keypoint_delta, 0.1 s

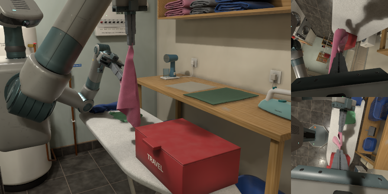R -59 52 1071, 0 99 11, 88 -5 46, 2. L -112 218 1176, 45 42 -79, 67 42 61, 2. Base. Camera 1369, 0 25 97, 100 2 0

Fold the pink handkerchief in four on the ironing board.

R500500500496500498504500502 L500500500497499497503502503 B500500500
